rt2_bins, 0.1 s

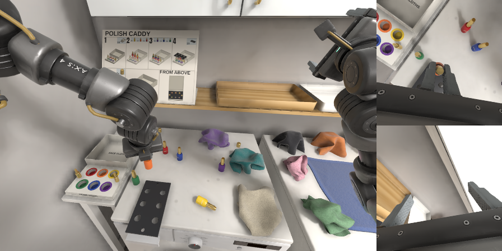R 624 -309 518, 98 -19 7, -12 -26 96, 110. L 522 196 164, 40 17 -90, 38 -92 0, 15. Base. Head 6 34. Camera 138 9 568, 82 8 -57, 10 -100 0

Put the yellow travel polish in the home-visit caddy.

0 129 135 119 103 134 123 0 128 128 128 128 128 128 226 128 128 128 128 128
